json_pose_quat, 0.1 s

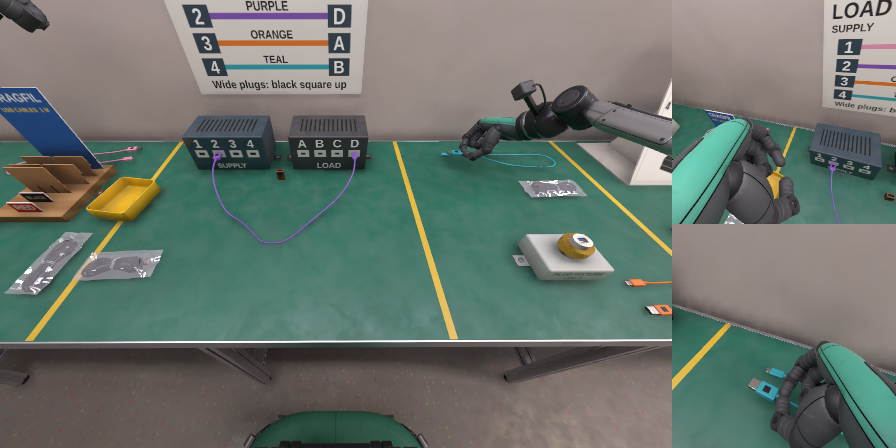R 727 -326 32, 0 47 -89, 100 -1 0, 0, tips 19 38 107, 19 50 108, 7 45 63, -10 42 56, -22 42 51. L 547 335 321, 26 -34 -90, -78 -63 1, 5, tips 17 -32 107, 18 -61 108, 6 -44 74, -10 -40 66, -22 -39 59. Base. Head 0 35. Camera 193 0 388, 65 0 -76, 0 -100 0
{"right": {"position": [0.727, -0.326, 0.032], "rotation": [0.169, -0.689, -0.684, -0.170], "gripper": 0.000, "thumb": [0.019, 0.038, 0.107], "index": [0.019, 0.050, 0.108], "middle": [0.007, 0.045, 0.063], "ring": [-0.010, 0.042, 0.056], "little": [-0.022, 0.042, 0.051]}, "left": {"position": [0.547, 0.335, 0.321], "rotation": [0.097, 0.881, -0.420, 0.196], "gripper": 0.005, "thumb": [0.017, -0.032, 0.107], "index": [0.018, -0.061, 0.108], "middle": [0.006, -0.044, 0.074], "ring": [-0.010, -0.040, 0.066], "little": [-0.022, -0.039, 0.059]}, "base": [0.000, 0.000, 0.000], "head": [-0.001, 0.618]}

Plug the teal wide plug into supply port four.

{"right": {"position": [0.724, -0.326, 0.037], "thumb": [0.019, 0.048, 0.101], "index": [0.021, 0.042, 0.102], "ring": [-0.011, 0.043, 0.056], "little": [-0.022, 0.041, 0.051]}, "left": {"thumb": [0.018, -0.032, 0.106], "index": [0.018, -0.062, 0.108], "ring": [-0.010, -0.041, 0.066], "little": [-0.021, -0.039, 0.059]}}
